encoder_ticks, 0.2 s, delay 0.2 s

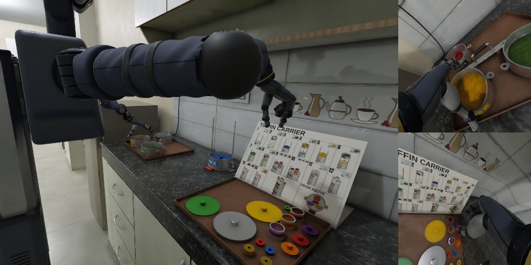R joints 96 71 -84 107 62 -85 65, 548 -406 317, 0 0 -100, 87 -50 0, 17, tips 16 24 125, 15 69 126, 6 43 74, -10 40 66, -21 39 59. L joints 43 85 -72 89 83 -21 5, 489 535 65, 4 0 -100, -100 3 -4, 96, tips 15 36 106, 21 -130 107, 4 -131 108, -12 -131 104, -30 -124 85. Torso joints 798. Base. Camera -25 -742 426, 61 76 -23, 78 -62 4
3143,2860,1089,3268,2750,1083,2786,17,16,24,125,15,69,126,6,43,74,-10,40,66,-21,39,59,2536,3016,1225,3058,2989,1807,2107,96,15,36,106,21,-130,107,4,-131,108,-12,-131,104,-30,-124,85,798,0,0,2048

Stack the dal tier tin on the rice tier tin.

3143,2860,1089,3268,2750,1083,2786,17,15,24,125,15,69,126,6,43,74,-10,40,65,-21,39,59,2520,2996,1216,3035,2984,1833,2106,96,15,36,106,21,-130,107,5,-131,107,-12,-132,104,-31,-126,84,798,0,0,2048
